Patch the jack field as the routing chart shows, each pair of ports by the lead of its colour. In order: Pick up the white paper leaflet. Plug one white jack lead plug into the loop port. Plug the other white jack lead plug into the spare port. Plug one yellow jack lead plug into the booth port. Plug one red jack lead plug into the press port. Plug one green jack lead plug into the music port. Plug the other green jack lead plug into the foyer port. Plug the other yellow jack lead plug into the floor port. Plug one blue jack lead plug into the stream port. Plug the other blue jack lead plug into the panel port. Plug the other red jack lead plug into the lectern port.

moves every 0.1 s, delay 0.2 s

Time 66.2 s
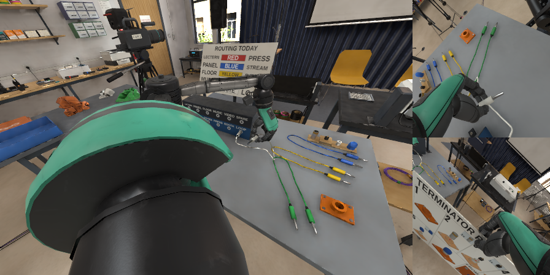C539 R655529204494600497541505591000t516540625i521553626m506551623r488548621l473548608e577503153 L546596367468593520427462557009t515466625i523442626m506441625r490457556l478458551e463538356 E569537

L494493498501462502500
L493493500501462502500
L493493501500463502500
L492494501500463502500
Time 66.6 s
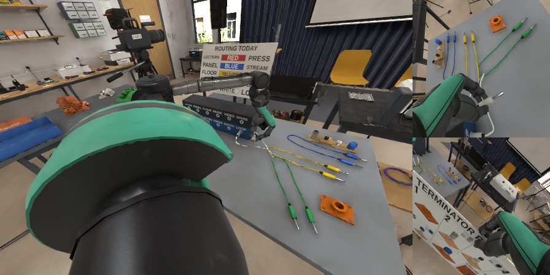C539 R655529205494600497541505591000t516540625i521553626m506551623r488548621l473548608e577503153 L543593366460592502409460513009t515466625i523442626m506441625r490457556l478458551e458537354 E569537

L491495501500463502500
L490495502500462502500e488500496
L489495503499462502500e489501497
L489496503499463502500e490501497
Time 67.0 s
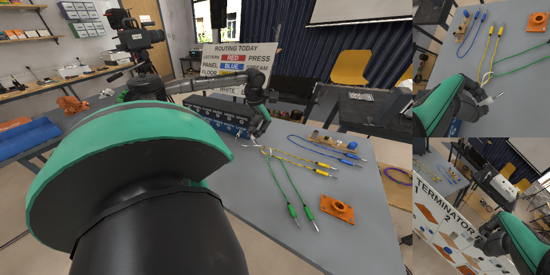C539 R655529204494600497541505591000t516540625i521553626m506551623r488548621l473548608e577503153 L540590365463591481416458466009t515466625i523442626m506441625r490457556l478458551e453536353 E569537

L489495504499463501500e490499496
Rt501534483m499491496r500497499 L488497504499463501500
L487498504499463501500
L488497504498463501500
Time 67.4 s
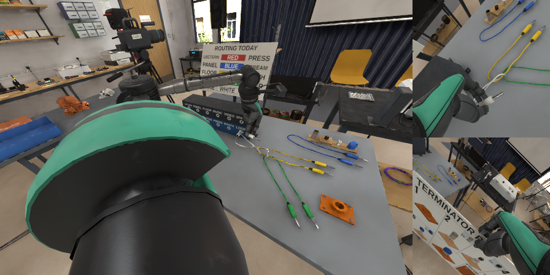C539 R655529205494600497541505591000t516540625i521553626m506551623r488548621l473548608e577503153 L536589366477590463445456429009t515466625i523442626m506441625r490457556l478458551e448536351 E569537

Rm500493496r501495498 L487498504498462501500t502480493i498513495m500508497
L487498504498462501500
L486498504498463500500
Rr501497498 L486498504498463500500e490503495
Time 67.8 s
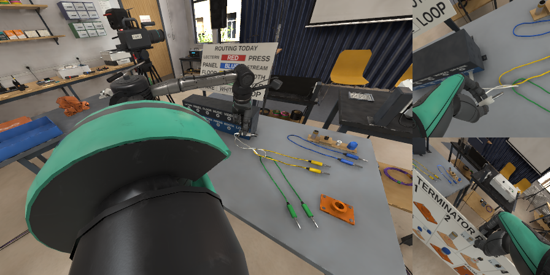C539 R655529204493600497541505591000t516540625i521553626m505551623r487548622l473548608e577503153 L532588367499588453488454412010t514466625i523442626m506441625r490457556l478458551e444535349 E569537

L484499505499463500500e490501494
L485499505501463501500e491500495
L484500504504465503500e493499496
L487500503507468505500
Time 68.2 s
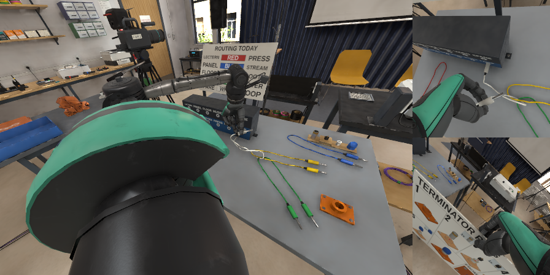C539 R655529204494600497541505591000t516540625i521553626m505551623r488548622l473548608e577503153 L527587370523587457533452419009t514466624i523442626m506440626r490457556l478458551e440535346 E569537

L488502503508472507500
L491504504508477509500
L493506505507482509500
L497511505506489509500
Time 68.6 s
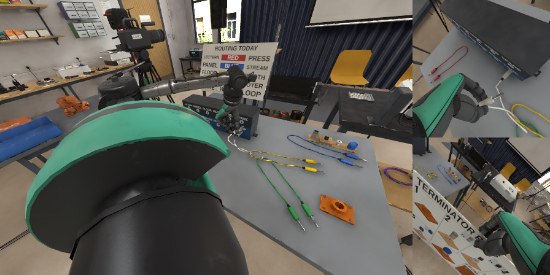C539 R655529204494600497541505591000t516540625i521553626m505551623r488548622l473548608e577503153 L522588372532592478567462437009t514466624i523442626m506440626r490457556l478458551e441535347 E569537

L501514504505495508500t504480493m499510496
L501511502503499505500
hold
L499500500
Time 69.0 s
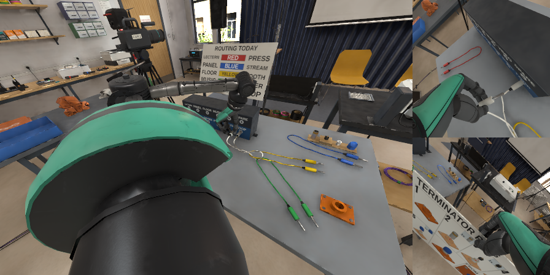C539 R655529205494600497541505591000t516540625i521553626m505551623r488548622l473548608e577503153 L521593374523597489579475444009t514466625i523442626m506441626r490457556l478458551e447535350 E569537

hold
hold
L503500505
Rt500533483r501496498 L505500510500499500500
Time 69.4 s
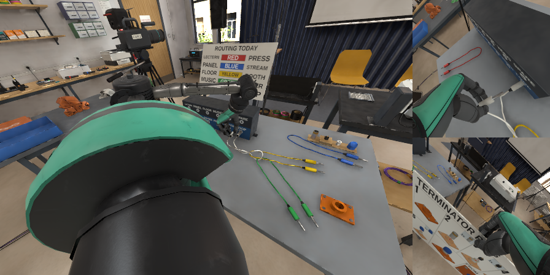C539 R655529204494600497541505591000t516540625i521553626m505551623r488548622l473548608e577503153 L521594374523597490579476444009t515466625i523442626m506441626r490457556l478458551e447535350 E569537

L508500516500497501500
L510500519500497501500
L511500519500497500500
L509500517
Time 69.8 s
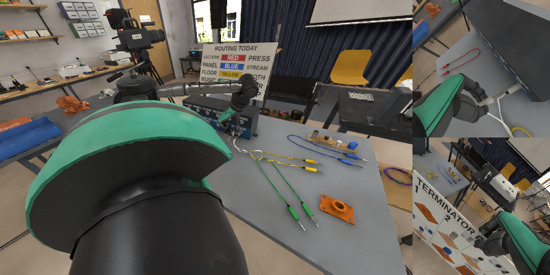C539 R655529204494600497541505591000t516540625i521553626m505551623r488548622l473548608e577503153 L524594379522597490581476446009t515466625i523442626m506441626r490457556l478458551e452536352 E569537

L507499513500499500500
L505499509
L504499507
L504500506
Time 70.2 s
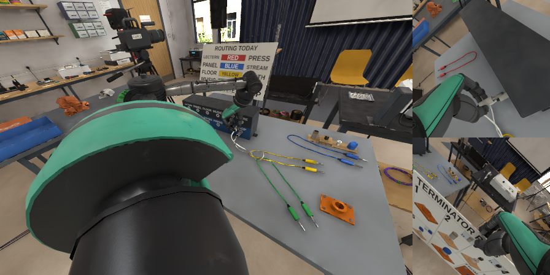C539 R655529204494600497541505591000t516540625i521553626m505551623r488548622l473548608e577503153 L527594385522597490582476448009t515466625i523442626m506441626r490457556l478458551e456537354 E569537

hold
hold
hold
hold
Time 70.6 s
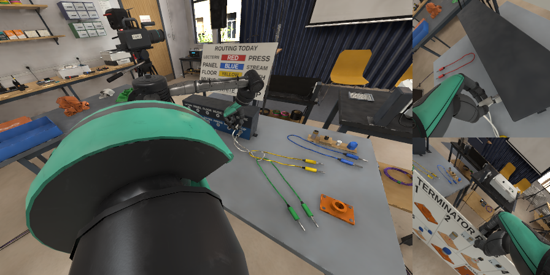C539 R655529204494600497541505591000t516540625i521553626m505551623r488548622l473548608e577503153 L529594387522597490582476448009t514466625i523442626m506441626r490457556l478458551e457537354 E569537

hold
L501499503
L503499505500499500500
L504500506
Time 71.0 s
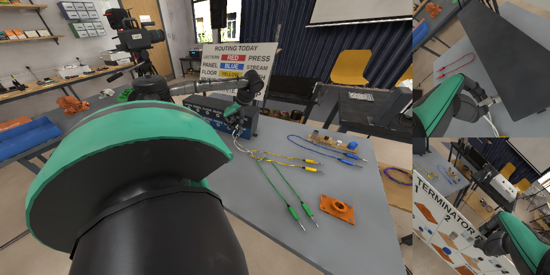C539 R655529204494600497541505591000t516540625i521553626m505551623r488548622l473548608e577503153 L529594387522597490582476448009t514466625i523442626m506441626r490457556l478458551e457537354 E569537

L504500506500499500500
L504499506500499500500
L505499507
L504500505500499499500
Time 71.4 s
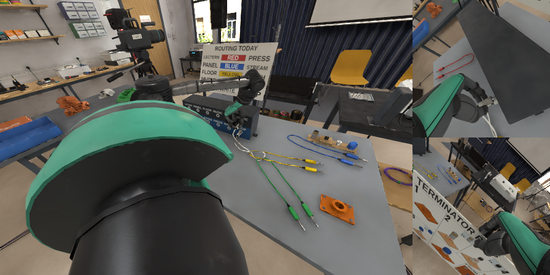C539 R655529205494600497541505591000t516540625i521553626m505551623r488548622l473548608e577503153 L530594389522597490583476449009t513466625i523443626m505441626r490457556l478458551e460537355 E569537

L502501503
L501500502
L501500502501500500500
hold
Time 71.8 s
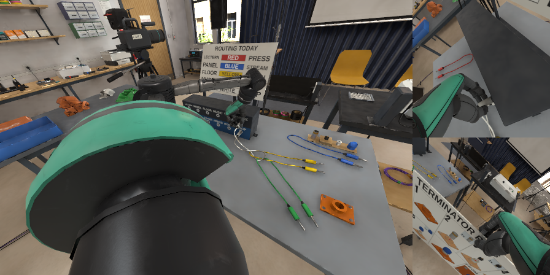C539 R655529205494600497541505591000t516540625i521553626m505551623r488548622l473548608e577503153 L531594390523597490583476450009t513466625i523442626m505441626r490457556l478458551e461538355 E569537

hold
L500500500t502490497i499506498m500505498
L498500498t501500500i500501500m500501500
L496500494500499500500t500501500i500499500m500499500
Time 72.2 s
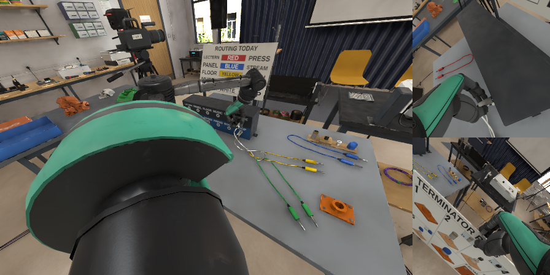C539 R655529204494600497541505591000t516540625i521553626m505551623r488548622l473548608e577503153 L531594390522597491583476450009t513466625i523442626m505441626r490457556l478458551e461538355 E569537

L493500490500498500500t499501500i500498500m500498500
Rt499533483m500492495r500497499 L491500486t499501500i500498500m500498500
L490499485501498499500t499502500i500498500m500497500
L492499488t501504500i500494500m500495500r500502503l500501503
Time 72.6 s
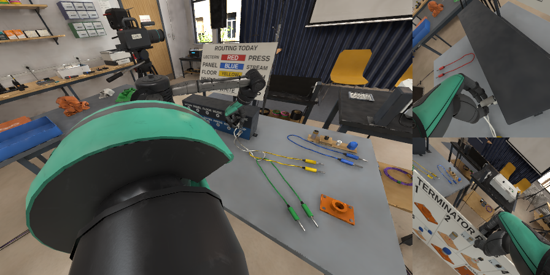C539 R655529204494600497541505591000t516540625i521553626m505551623r488548622l473548608e577503153 L529594387523597492584476451014t514468625i523440626m505439626r490457556l478458551e457537354 E569537

Rm500493496r501495498 L495500493500499500500r500501503
L498500497r500502507l501502506
Li501499499m501500499r500501505l500501504
Rm501494497r501497498 Lr500500504l500500503
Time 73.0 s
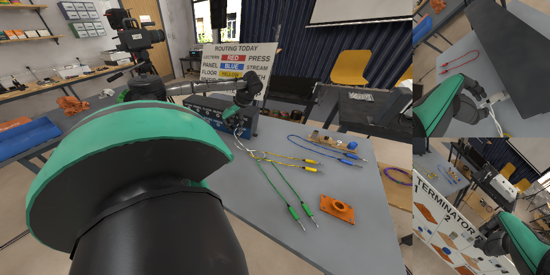C539 R655529204494600497541505591000t516540625i521553626m504551623r487548622l473548608e577503153 L527594383524597493585476452022t514472625i523435626m506435626r490458559l478459553e455536353 E569537

Lt501500500r500500502l500500502
Lr500500502
hold
L500500500500499500500t500495499i500501500m500502500r500501502l501501502
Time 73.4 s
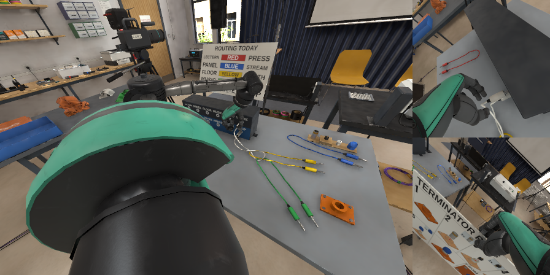C539 R655529204494600497541505591000t516540625i521553626m504551623r487548622l473548608e577503153 L526594383523597493585476452023t515472625i524434625m506435625r490459564l478460558e455536353 E569537

L500501500500494500500t500493499i500504500m500504500
Rm501493496r501496498 L499501500500489500500t500494500
L499501500500486500500t500496500i500504500m500504500
L500500500500487500500t500497500i500504500m500504500
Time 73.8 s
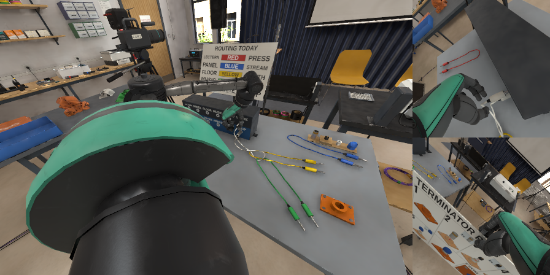C539 R655529204494600497541505591000t516540625i521553626m504551623r487548622l473548608e577503153 L527594383524597494587476457015t515467624i524437625m506438625r490460566l479461560e456537354 E569537

Rm500491495 L500500500500491500500t500496500i500504500m500504500
L500499501t500496500i500504500m500504500
L501499501t500496500i500504500m500505500
L502499503t500495500i500504500m500505500
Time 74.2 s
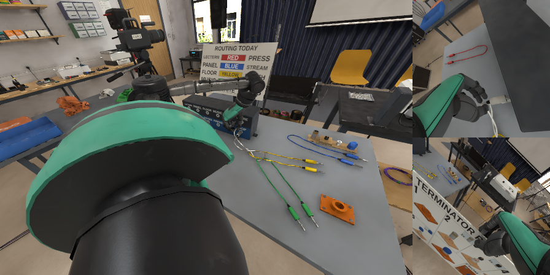C539 R655529204494600497541505591000t516540625i521553626m505551623r488548622l473548608e577503153 L527594383524597498593476471007t515463625i524442625m506442625r490460567l479461560e457537354 E569537

L504500505t500494500i500504501m500506500
L505500507t500493499i500505500m500507499
L506500508t501498499i499501499m500508498
L506500509t503490497i498506498m499507497r500500499l500499499
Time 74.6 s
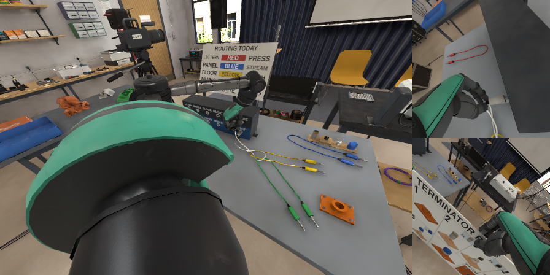C539 R655529204494600497541505591000t516540625i521553626m504551623r488548622l473548608e577503153 L528594384524597497593476471001t513461625i524445626m507445627r490460567l479461560e459537355 E569537

L508500511t504482494i497510497m499509495r500500497l500500498
L508500511t505475490i497514495m498511493l501500497
L507500510r500500497l501500497
Lr500500497
